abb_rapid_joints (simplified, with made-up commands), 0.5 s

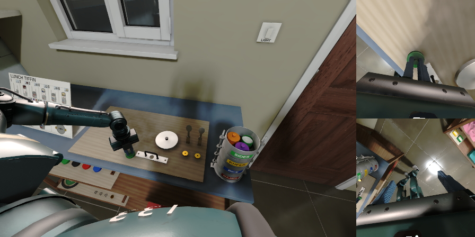R joints 163 93 -133 127 -72 115 -111, 281 -381 380, 0 1 -100, -48 -88 -1, 110. L joints 74 71 -112 99 77 -54 86, 374 400 32, 0 0 -100, 79 -61 0, 11. Torso joints 483. Base. Head 23 43. Camera 106 32 616, 67 29 -68, 39 -92 0
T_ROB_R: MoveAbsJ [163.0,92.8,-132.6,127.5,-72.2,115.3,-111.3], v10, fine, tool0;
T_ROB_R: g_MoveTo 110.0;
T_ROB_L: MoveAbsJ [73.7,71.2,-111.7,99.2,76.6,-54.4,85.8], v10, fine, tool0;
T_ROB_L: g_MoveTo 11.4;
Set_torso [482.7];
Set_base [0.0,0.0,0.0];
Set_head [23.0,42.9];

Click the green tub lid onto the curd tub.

T_ROB_L: MoveAbsJ [79.6,77.1,-107.3,106.5,79.0,-64.3,84.7], v150, fine, tool0;
T_ROB_L: g_MoveTo 0.4;
Set_head [22.8,42.9];
